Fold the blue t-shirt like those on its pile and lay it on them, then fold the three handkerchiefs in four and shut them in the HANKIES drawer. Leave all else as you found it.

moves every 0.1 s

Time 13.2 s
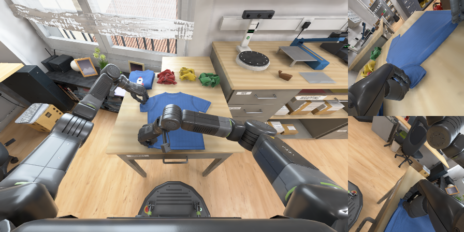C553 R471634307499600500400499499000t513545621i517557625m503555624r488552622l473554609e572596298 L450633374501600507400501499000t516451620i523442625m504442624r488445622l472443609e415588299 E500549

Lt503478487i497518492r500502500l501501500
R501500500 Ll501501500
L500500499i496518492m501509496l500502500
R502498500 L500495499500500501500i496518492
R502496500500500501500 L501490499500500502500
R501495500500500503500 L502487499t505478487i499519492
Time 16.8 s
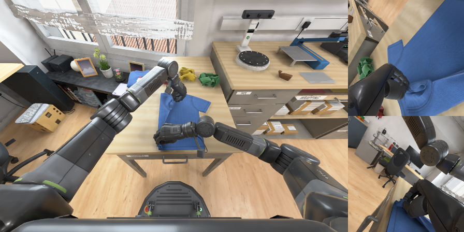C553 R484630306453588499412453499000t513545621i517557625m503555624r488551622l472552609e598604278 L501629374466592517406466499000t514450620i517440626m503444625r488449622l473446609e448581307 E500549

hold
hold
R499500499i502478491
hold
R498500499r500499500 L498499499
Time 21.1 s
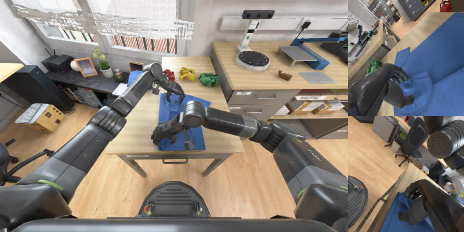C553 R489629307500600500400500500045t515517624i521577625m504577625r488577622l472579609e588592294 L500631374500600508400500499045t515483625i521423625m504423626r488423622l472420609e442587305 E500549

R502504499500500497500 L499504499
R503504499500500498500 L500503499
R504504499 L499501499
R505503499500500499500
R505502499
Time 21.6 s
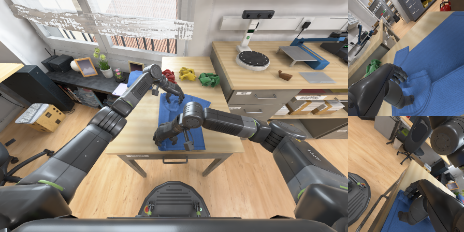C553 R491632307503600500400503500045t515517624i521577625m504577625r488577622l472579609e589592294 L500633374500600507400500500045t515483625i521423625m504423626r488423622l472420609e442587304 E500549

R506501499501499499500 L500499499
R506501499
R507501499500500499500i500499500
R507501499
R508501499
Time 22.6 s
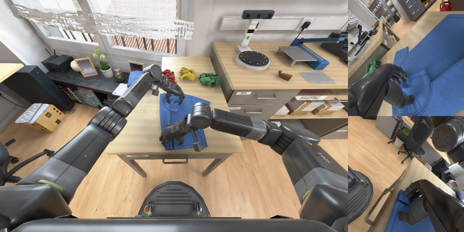C553 R499632307504600500400504499046t515517624i521577625m504577625r488577622l472579609e595591291 L500633374500600507400500499045t515483625i521423625m504423626r488423622l472420609e443587305 E500549

R510501499
R507501500
hold
hold
Ri500498501
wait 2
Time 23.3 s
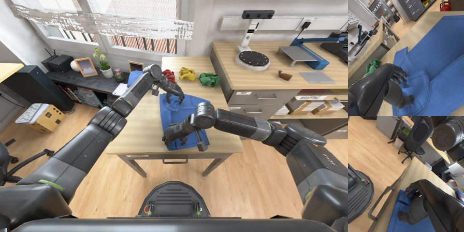C553 R501632307504600500400504499045t515517624i521577626m504577625r488577622l472579609e598590289 L500633374500600507400500499045t515483625i521423625m504423626r488423622l472420609e443587305 E500549

R501493499500500500500 L499491499
R503484500500500501500 L498483499
R508474501500501503500i500499499 L494473499500499500500
R513469503501503503500i500501499 L490469497499498500500
R519471508501504502500 L484470493499497500500
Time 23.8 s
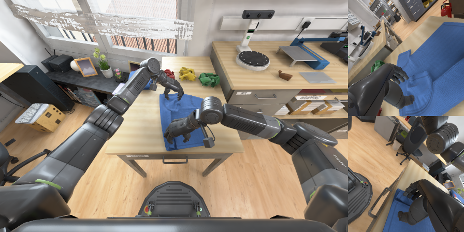C553 R505623307500600500400500501045t515517624i521575625m504577625r488577622l472579609e602586288 L498623373500600507400500498045t515483625i521423625m504423626r488423622l472420609e439585305 E500549

R524478515500504501500 L479475488499496500500
R528485520499504500500i500501500 L475481484498496500500
R529488521500504500500 L474485482498496500500e470505492
R529490522500503500500 L474488481498497499500
R528492523500502500500 L474489479498497499500
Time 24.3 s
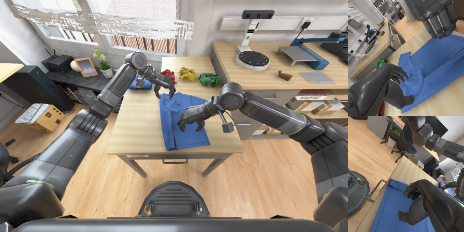C553 R519615318499600500400499508045t515517624i521577625m504577625r488577622l472579609e611580283 L485614366500600504400500491045t515483625i521423625m504423626r488423622l472420609e424588302 E500549

R528495523500502499500 L473492478
R529495523500503499500 L473493479499498500500
R529496524 L472494478499498500500
R529496524500502500500 L473494477498498500500
R529497523500502500500e506492497 L473495478498498500500
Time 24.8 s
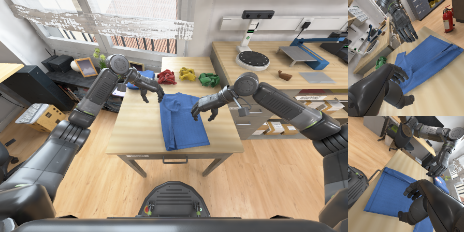C553 R534613331499600500401499512045t515517624i521577625m504577625r488577622l472579609e616577280 L471610354500600503401500487045t515483625i521423625m504423626r488423622l472420609e410593293 E500549

R529497524500502500500 L473496478499498500500
R529497524501502499500 L474497478499498500500
R529498524501502499500 L473497477499498500500
R528498523500502500500 L473498477499498500500
R527498523 L474499478
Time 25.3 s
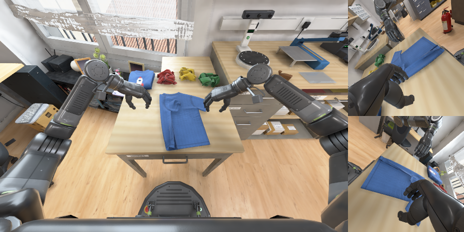C553 R550612344499600500401499515045t515517624i521577625m504577625r488577622l472579609e617574280 L457609343500600501401500483045t515483625i521423625m504423626r488423622l472420609e397594283 E500549

R523499520500501500500 L478499482499499500500
R518499514 L483499486499499500500
R510499507 L491499492
hold
L500499499
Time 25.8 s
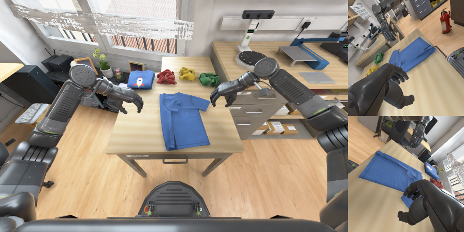C553 R558612350499600500401499516045t515517624i521577625m504577625r488577622l472579609e616574281 L450609337500600501402500482045t515483625i521423625m504423626r488423622l472420609e390594277 E500549

hold
hold
hold
R500498499
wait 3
L504499498t500499500i500501500m500501500r500501500l500501500
L508499496500501500500t500497500i500503500m500504500r500503500l500502500
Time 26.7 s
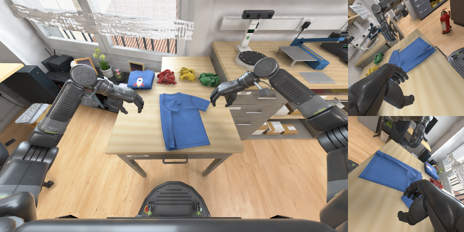C553 R558612350499600500401499516045t515517624i521577625m504577625r488577622l472579609e616573281 L451609337500600500402500482044t515483625i521423625m504423626r488423622l472421609e391595277 E500549

L513500494t500494499i500502500m500502499l500504500
L517500492500501500500t501487498i500505499m500503499r500505500l500505500
L518501491500501500500t500497500i500504500m500503500l500503500
L518502491500502500500t500493499i500505500m500503500r500505500l500504500
L517502490t499502500i500500501m500501500r500502500l500501500
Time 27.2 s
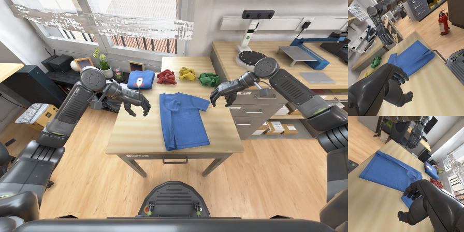C553 R558612350499600500401499516045t515517624i521577625m504577625r488577622l472579609e616573281 L460610333500600500401500485029t515473624i521430625m504428625r488429622l472427609e394596278 E500549

L517502490500501500500t500499500i500504500m500505500r500504500l500505500
L517503490500501500500t500496499m500502499
L517504489500502500500t501486497i500509498m500504499r500504500l500505500
L517505489t500499501i500504500m500503500r500503500
L517505488500501499500t500501501i500504500m500503501r500505500l500505500
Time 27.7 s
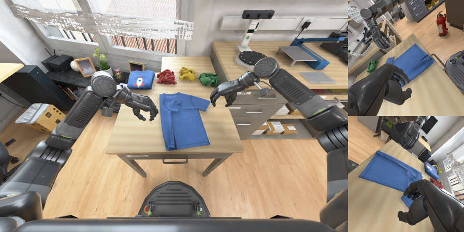C553 R558612350499600500401499516045t515517624i521577625m504577625r488577622l472579609e616573281 L469612328500600500401500487017t515467623i521436625m504433625r488434622l472432610e397599279 E500549

L517505487500502499500t499503502m500503501
L516506488t500498500i500504500m500504500r500505500l501505500
L516507488500501500500t500497500m500505500
L516507487500501500500t500497500i500504500m500505500r500504500l500504500
L516507486500502500500t500497500i500503500m500505500
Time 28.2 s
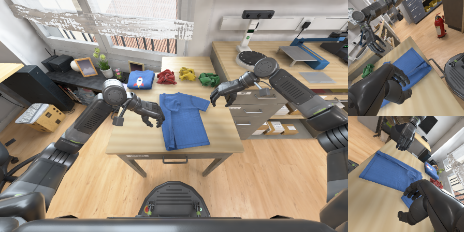C553 R558612350499600500401499516045t515517624i521577625m504577625r488577622l472579609e616573281 L478616321500600500401500489012t515467624i521441625m504439625r488440622l472439610e401603279 E500549

L516508486t500497500i500504500m500505500r500504500l500504500
L515509487500501500500t500497500m500505500
L516510486500502500500t500497500i500505500m500505500r500505500l500505500
L516511485t500497500i500505500m500505500r500505500l500506500
L516513485t500497500i500505500m500505500r500505500
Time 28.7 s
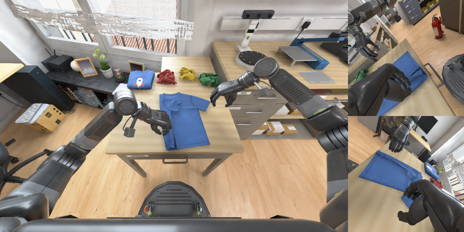C553 R558612350499600500401499516045t515517624i521577625m504577625r488577622l472579609e616574281 L487622314500600500400500492000t515462624i521447625m504447625r488447622l472445610e405607278 E500549

L514518487t500497500i500504500
L511523489t500496501
L506522493
L502518497t500496499i500504499m500502500
R500498500 L499510500t501488495i499508497m500503498
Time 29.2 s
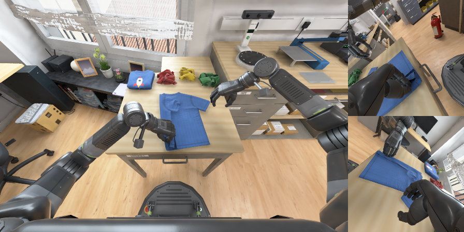C553 R558612350499600500401499516045t515517624i521577625m504577625r488577622l472579609e616574281 L491633311500600500400500492000t515459625i521449626m504450626r488449622l472447610e406612273 E500549

L499503500t503471486i498519492m501510496r500504500l500504500
Lt505464480i498523489m501512494
R499499499 Lt506467481m501510495
Li497522489m500510495
hold
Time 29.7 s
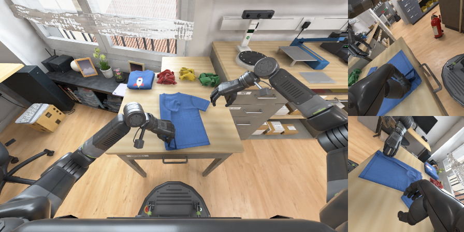C553 R558612351499600500401499516045t515517624i521577625m504577625r488577622l472579609e616573282 L491633311500600500400500492000t516455623i522449626m508453625r488453622l472451610e406612273 E500549

hold
L500500499t504468481
L501501499t504470483i497522490m497509495
L502501499500500501500t502482491i498511496m497504497r499496500l500496500
L502500500t500497498i499500499m497497499r500494500l500494500
L502500500500500501500t499510501i500492500m497486502r500490500l500489500
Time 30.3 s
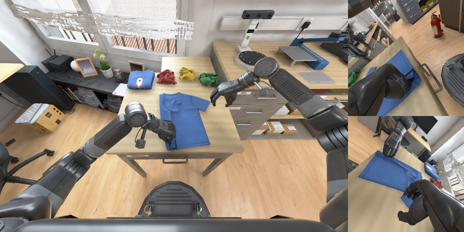C553 R558612351499600500401499516045t515517624i521577625m504577625r488577622l472579609e616574282 L492633311499600500400499492000t515456623i521449626m505452624r487449622l472447609e407612274 E500549

L502500500t500505501i500495500m499492501r500495500l500495500
L502500500t500510501i500490498m499487501r500492500l499492500
L502500500t501504501i500492499m499494500r500497500l500497500
L503500499t500508500i499487498m499488500r500492500l500493500
L503500499t500504500i499491499r500496500l501496500
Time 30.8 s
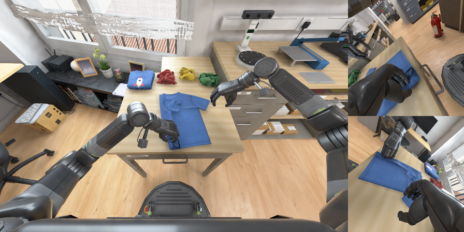C553 R558612351499600500401499516045t515517624i521577625m504577625r488577622l472579609e616574282 L493633311498600500400498492014t515467624i521437623m503438624r488439622l472437610e409612274 E500549

L502500499t500508500i499488499m500487500r500492500l501492500
L502499499i500492501
L502499499t500507500i500491501m501489501r500494500l500493500
L503500499t500507500i500495502m501490501r500494500l500494500
L503500500i500499501r500495500
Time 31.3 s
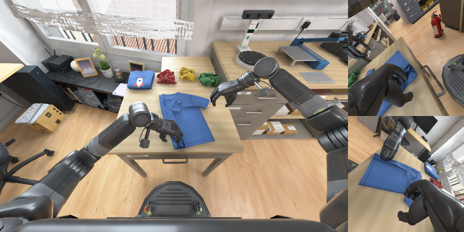C553 R558612351499600500401499516045t515517624i521577625m504577625r488577622l472579609e616573282 L495633312498600500400498492036t515476624i520425624m504424624r488430622l473427610e410613275 E500549

L502500500t500506500i501499501m500492500r500494500l500495500
L502500499i501499501m500495501
L502500499t500505500i501496501m500494501r500495500l500495500
L502500499i500496501
L502500500t500505500i500493500m500494500r500495500l500495500
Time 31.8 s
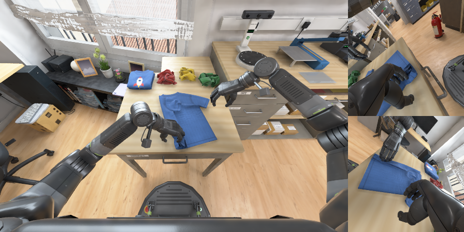C553 R558612351499600500401499516045t515517624i521577625m504577625r488577622l472579609e616574282 L496633312499600500400499492047t515482624i521423626m504418625r487423622l473421610e411613276 E500549

L502501500m500496500r500497500
L502501499t500505500i500492499m500495500r500495500l500495500
L503500499i500494500m500496501
L503500499t501505500i500492500m500494501r500495500l500495499
L502500500i500494500
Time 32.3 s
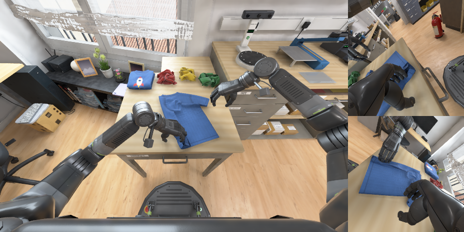C553 R558612351499600500401499516045t515517624i521577625m504577625r488577622l472579609e616573282 L498633312499600500400499492060t515489624i521413625m504413625r487417622l472414609e413613276 E500549

L502501500t500505501i500493500m499494501r500495500l500495500
L502501499t500504500l500497500
L502501499t500505500i500494500m499494500r500495500l500496500
L502501499i500496500
L502501500i500498500
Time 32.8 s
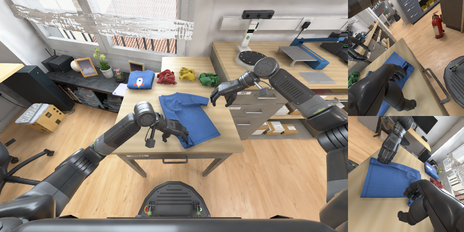C553 R558612351499600500401499516045t515517624i521577625m504577625r488577622l472579609e616574282 L500633312499600500400499492073t515495624i521406625m504408625r487410622l472410609e414613277 E500549

hold
Li500501500m500499501
Li500502500
Li500503500m501500501
L498501499i500503500
L495501498i500503500m500500501
L490501497i500503500m500501501
L486501496500501502500i500503500m500502500
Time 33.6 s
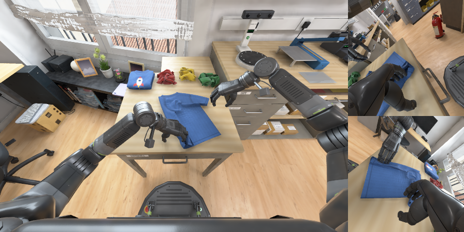C553 R558612351499600500401499516045t515517624i521577625m504577625r488577622l472579609e615573282 L498633312499600500400499492072t515495624i521410625m504407626r487410622l473410609e413613276 E500549

L484501496m500504500
L483501497499501502500
L483501498499500502500m500504500
L483501498500500503500
L483501498500501503500m500504500
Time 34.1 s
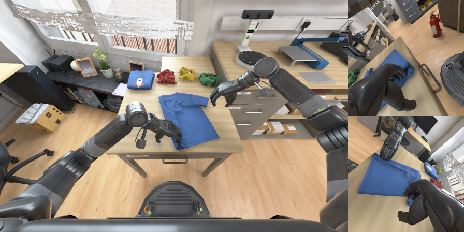C553 R558612351499600500401499516045t515517624i521577625m504577625r488577622l472579609e616573282 L491633311497600500400497493070t515495624i521411625m504409625r487410622l473410609e407611274 E500549

L483502498
L482502498
L482502499500501501500
L482502499500502502500
L482502499499502502500m501503501
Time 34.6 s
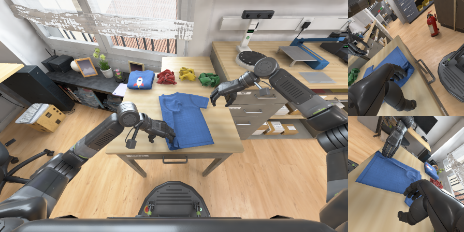C553 R558612351499600500401499516045t515517624i521577625m504577625r488577622l472579609e616574282 L483633311496600501400496496070t515495624i521411625m504410625r487410622l473410609e401609271 E500549

L482502500499502501500i501500500
L482502500500502501500
L483502500
L486502500500501502500
L490502500m499504500
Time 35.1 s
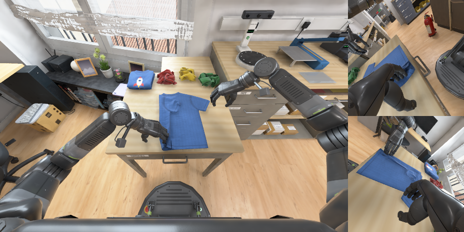C553 R558612351499600500401499516045t515517624i521577625m504577625r488577622l472579609e616574282 L476633311496600501400496499070t515495624i522411625m505410625r487410622l473410609e395607269 E500549

L494502499499501501500i499500501
hold
hold
Li500499500
L497501499t500499500i500501499m500502500r500502500l500499500
L497497499500500500500t500495500i500499500r500505500l500503500
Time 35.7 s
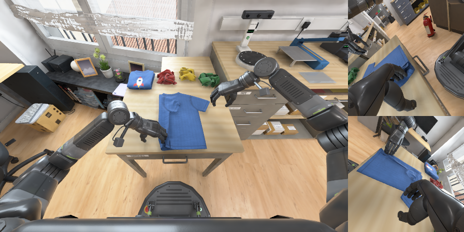C553 R558612351499600500401499516045t515517624i521577625m504577625r488577622l472579609e616574282 L475633311496600500400496500069t515495624i521411626m504412625r487410622l472410609e395606268 E500549

L498493500500500499500t500499500i500499500m500501500r500501500l500502500
L498488500500500498500t500497500i500503500m500503500r500503500l500502500
L499486499500500497500t500491500i500506500r500504500l500503500e500500500
L499488499500500497500t500499500i500499500m500501500r500501500l500502500
L500490499500500498500t500496500i500502500m500505500r500505500l500505500
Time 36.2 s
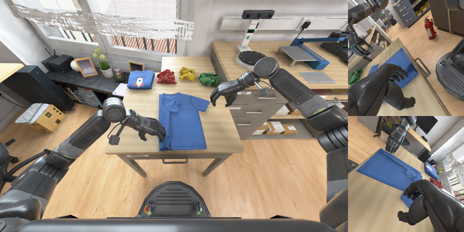C553 R558612351499600500401499516045t515517624i521577625m504577625r488577622l472579609e616573282 L474628311500600500400500500058t515488624i521414626m504415625r487416622l473415609e394606268 E500549

L499491500500499498500t500498500i500503500m500505500r500504500
L499492500500500498500t500496500i500509500m500505500r500505500l500505500
L500493500500500498500t500496500i500505500m500505500r500505500
L500493500500500498500t500496500i500504500m500505500r500505500l500505500
L500494500500500498500t500496500i500505500m500505500r500505500
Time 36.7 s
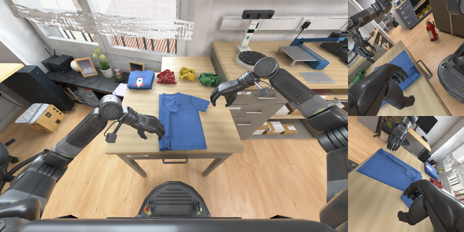C553 R558612351499600500401499516045t515517624i521577625m504577625r488577622l472579609e616573282 L475624311504600500400504499048t515484624i521420626m504422625r487422622l473421609e394605269 E500549

L500494500501500498500t500496500i500505500m500505500r500505500l500505500
L500495500501500498500t500496500i500506500m500505500r500505500l500504500
L500496500500500498500t500496500i500506500m500505500r500505500l500505500
L501497501500500498500t500496500i500507500m500505500r500504500l500504500
L501497501500500498500t500496500i500506500m500505500r500504500l500504500
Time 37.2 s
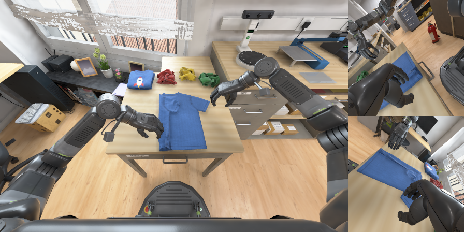C553 R558612351499600500401499516045t515517624i521577625m504577625r488577622l472579609e616573282 L475622312507600500400507499034t515479624i521429626m504430625r487430622l472428609e393605268 E500549

L500498501t500496500
L500499500500500499500m500501500
Lt500491498i500506498m500502499
Lt500499500i500501500m500501500
Lt500499500
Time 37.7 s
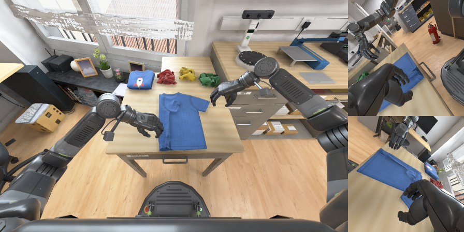C553 R558612351499600500401499516045t515517624i521577625m504577625r488577622l472579609e616573282 L475622312509600500400509499021t515471624i521436625m504434625r488432622l472430609e394605268 E500549

Li500497501m500499501
Li500501500m500500501r500501500l500502500
L501499499500500498500t500499500i500501500m500501500
L502500499500500497500t500497500i500503500m500503500r500503500l500503500
L504501498500500496500t500495499i500503499m500502499
L505501498500500495500t499500500i500502500m500502500r500501500
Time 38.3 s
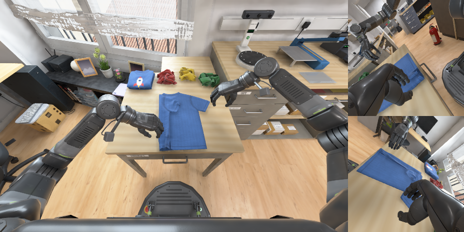C553 R558612351499600500401499516045t515517624i521577625m504577625r488577622l472579609e616573282 L476622312512599500401512499020t515471624i521436626m504435626r488435622l472433609e394606267 E500549

L505502498500500494500t500499500i500502500r500503500l500503500
L505503498500500495500t501491498i500506499m500503499r500505500l500505500
L506504498500500495500t500498501i500503500m500504500r500504500l500503500
L506504498500500495500t500497501i500504500m500505500r500505500l500504500
L506505498501500494500t499500501m500504500r500503500
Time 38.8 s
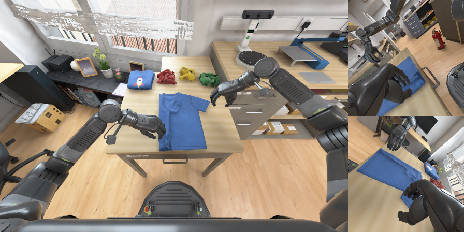C553 R558612351499600500401499516045t515517624i521577625m504577625r488577622l472579609e616573282 L480624311522598500402522499011t515467624i521441625m504440625r488440622l472437609e395609264 E500549

L506508499501500495500t500499500i500501500m500501500r500503500l500503500
L507514499500500496500t501489497i500506498m500503499
L507517499t500499500i500501500m500499500
L506516499t500492498i500504499m500502499
L503512499t499504501i500498501m500500501
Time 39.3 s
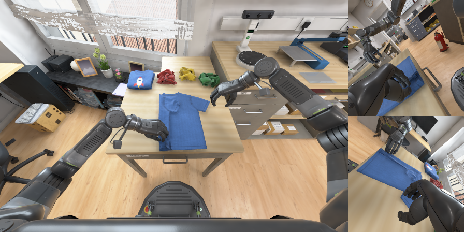C553 R558612351499600500401499516045t515517624i521577625m504577625r488577622l472579609e616573282 L484631311527596500404527499003t516461623i521445625m504442625r488443622l472440609e397613260 E500549

L501506499t500498499i500501500m500501500r500505500l500505500
Lt500504502i500498501r500501500l500502500
L500500499t500500501i500501500r500504500l501504500
Lt500496499i500502499m500501499r500503500l501503500
Li500504499m500502500r500504500
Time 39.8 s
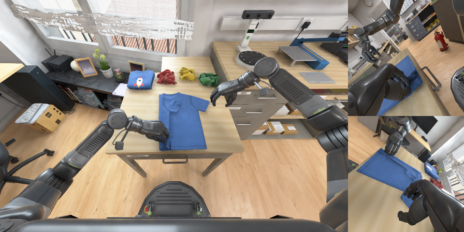C553 R558612351499600500401499516045t515517624i521577625m504577625r488577622l472579609e616573282 L484633311527596500404527499000t515459623i521445625m504443625r487446622l472445609e397613260 E500549

Lt500498499i500502499l500503500
Lt500501500i500501500m500501500
Lt500502501
L499499499500500499500t500502501i500499500m500499500
L499500499500500498500t500503501
L500501499500500499500r500499500l500499500
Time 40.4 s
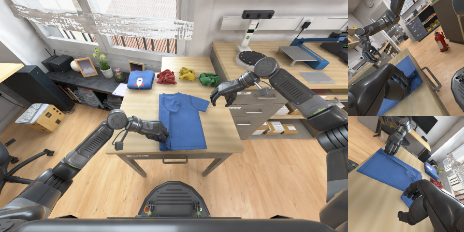C553 R558612351499600500401499516045t515517624i521577625m504577625r488577622l472579609e616573282 L484633311529596500404529499000t515459623i521446625m504444625r488449622l472448609e397613259 E500549

L501501499500500502500t500504501i500498501m500498501r500496500l500496500
L503500499500500504500t500509502i500494501m500495501r500492500l500491500
L504500500500500506500t500509501i500493500m500494500r500490500
L504500500500500506500t500510501i500494500r500492500l501493500
L504501499500500505500t500512501i500495500m500496500r500493500l500493500
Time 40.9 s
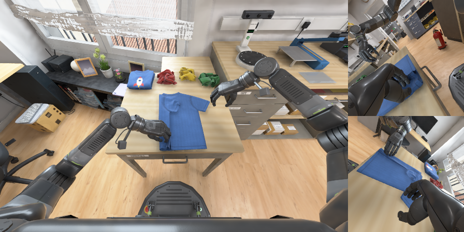C553 R558612351499600500401499516045t515517624i521577625m504577625r488577622l472579609e616573282 L486633312522598500402522499009t515463623i521439625m504438625r488439622l473439609e399613263 E500549

L503501499500500504500t500512501m500497500l500494500
L503501499500500504500t500515501i500496500m500495500r500495500l500494500
L503501499500500504500t500515501i500496500m500495500r500495500l500495500
L503501499500500503500t500516501i500495500m500495500r500495500l500495500
L501502499500500502500
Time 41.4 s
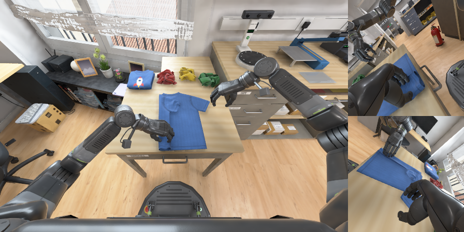C553 R558612351499600500401499516045t515517624i521577625m504577625r488577622l472579609e616573282 L488633312515599500401515499027t515475623i521433625m504432625r487431622l473430609e401613266 E500549

Lt500511501
Lt500506501i500501500r500501500l500501500
Lt501496501i500503500m500502500r500506500l500506500
Lt501488499i500507499m500503500
L499502499t502481496i500510498m500505499
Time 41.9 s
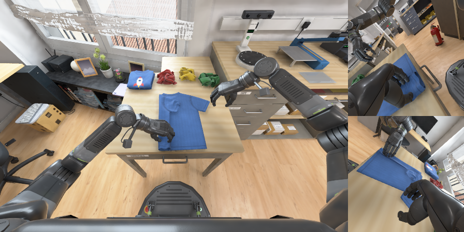C553 R558612351499600500401499516045t515517624i521577625m504577625r488577622l472579609e616574282 L488633312514599500401514499026t515474623i521434625m504432625r487435622l472433609e401612267 E500549

Lm500505499r500503500l500503500
Lt501493499i500504499r500504500l500504500
Lt499503501i500500501m500502500r500504500l500504500
Lt499506503i500499501r500504500l500504500
Lt499506503i500499501r500503500
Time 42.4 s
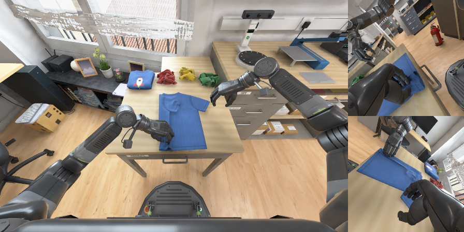C553 R558612351499600500401499516045t515517624i521577625m504577625r488577622l472579609e616573282 L488633311515599500401515499009t516463621i521441624m504437624r487440622l472438609e401613266 E500549

Lt499505502l500502500
Lm500501500r500502500l500502500
L500500499500500502500t500505501i500499500m500501501r500501500l500501500
L502501499500500504500t500508502i500495501m500497501r500495500l500495500
L504501499500500505500t500509502i500493501m500495501r500491500l500492500
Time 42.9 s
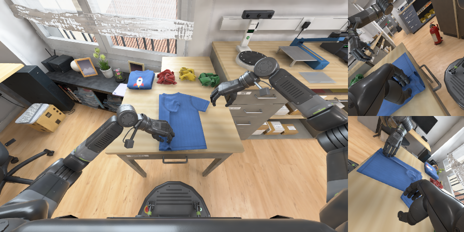C553 R558612351499600500401499516045t515517624i521577625m504577625r488577622l472579609e616573282 L488633311511599500401511499014t516466623i521438625m504436625r487440622l472438609e402612268 E500549

L504501499500500504500t499515501i500487500m500489500r500485500l500485500
L502501500t499509501i500495500m500496500r500493500l500493500
L502501500500500501500t499514501i500493500m500493500r500491500l500491500
L502501499500500501500t500510501i500499500m500499500r500498500l500498500
L502501499t500516501i500493500m500493500r500493500l501492500
